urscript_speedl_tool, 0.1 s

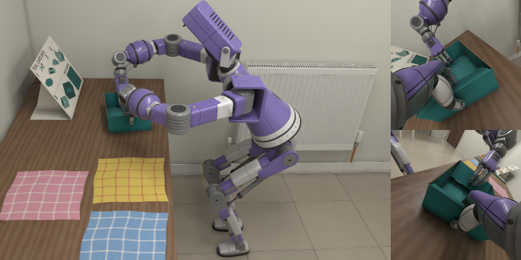R -292 1026 1834, 0 100 2, 25 2 -97, 3, tips 15 38 123, 21 57 125, 4 57 123, -13 58 121. L -241 995 1631, -1 100 6, 24 6 -97, 47, tips 15 -15 124, 21 -76 125, 4 -78 125, -13 -74 122. Base. Camera 1051, 3 54 84, 100 -6 0

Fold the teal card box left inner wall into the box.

speedl(in_tool([0.000, 0.000, 0.000, 0.00, 0.00, 0.00]), a=5) # right
rq_move(255) # right
set_thumb([0.000, 0.000, 0.000]) # right
set_index([0.000, 0.000, 0.000]) # right
set_middle([0.000, 0.000, 0.000]) # right
set_ring([0.000, 0.000, 0.000]) # right
speedl(in_tool([0.000, 0.007, 0.012, -0.06, 0.02, 0.03]), a=5) # left
rq_move(142) # left
set_thumb([0.003, -0.042, -0.004]) # left
set_index([0.000, 0.020, 0.000]) # left
set_middle([0.000, 0.000, 0.000]) # left
set_ring([0.000, 0.000, 0.000]) # left
set_base([0.000, 0.000, 0.00])
